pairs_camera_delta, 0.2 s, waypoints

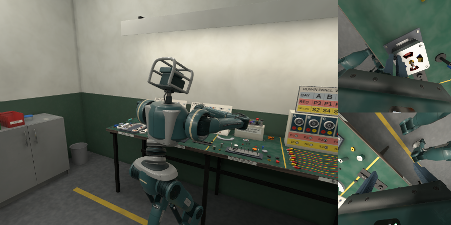R 218 175 1361, 0 97 24, -84 13 -53, 100. L 57 161 1596, 0 97 25, 92 -10 37, 9. Base. Camera 611, 2 -97 -23

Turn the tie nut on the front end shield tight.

R: position x=+0 y=+0 z=+0 | L: position x=+0 y=+1 z=+0 rotation rx=+0.0 ry=+26.7 rz=+6.6 grip=-9
